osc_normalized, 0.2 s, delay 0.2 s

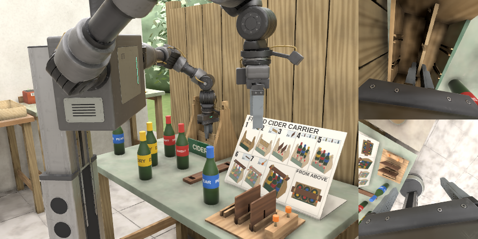R 514 -271 409, 0 0 -100, 0 -100 0, 110. L 332 647 88, 0 0 -100, -71 -71 0, 12. Camera 461 -1043 592, -16 96 -23, 99 15 -5

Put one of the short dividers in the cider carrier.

[0.000, 0.000, 0.000, 0.000, 0.000, 0.000, -1.00, 0.001, -0.001, 0.082, 0.000, 0.000, 0.000, 0.63]
